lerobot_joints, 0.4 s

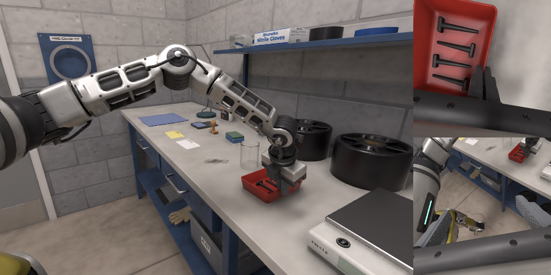R joints 79 35 -27 120 -60 88 -3, 288 -48 1266, -11 81 -58, 99 13 -1, 110. L joints -64 142 20 66 -67 53 60, 542 485 934, 10 33 -94, 73 -67 -15, 2. Torso joints 433. Camera 480 -103 1287, -25 91 -33, 96 26 -2
{"right_j1.pos": 78.5, "right_j2.pos": 34.9, "right_j3.pos": -27.5, "right_j4.pos": 119.5, "right_j5.pos": -59.8, "right_j6.pos": 88.0, "right_j7.pos": -3.1, "right_grip.pos": 100, "left_j1.pos": -63.7, "left_j2.pos": 141.6, "left_j3.pos": 19.9, "left_j4.pos": 66.3, "left_j5.pos": -66.5, "left_j6.pos": 52.9, "left_j7.pos": 59.9, "left_grip.pos": 2, "t1.pos": 433.3}

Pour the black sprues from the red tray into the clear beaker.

{"right_j1.pos": 78.3, "right_j2.pos": 35.0, "right_j3.pos": -27.4, "right_j4.pos": 119.7, "right_j5.pos": -59.8, "right_j6.pos": 88.0, "right_j7.pos": -3.2, "right_grip.pos": 100, "left_j1.pos": -59.5, "left_j2.pos": 138.5, "left_j3.pos": 20.1, "left_j4.pos": 70.3, "left_j5.pos": -71.7, "left_j6.pos": 51.7, "left_j7.pos": 61.4, "left_grip.pos": 0, "t1.pos": 434.2}
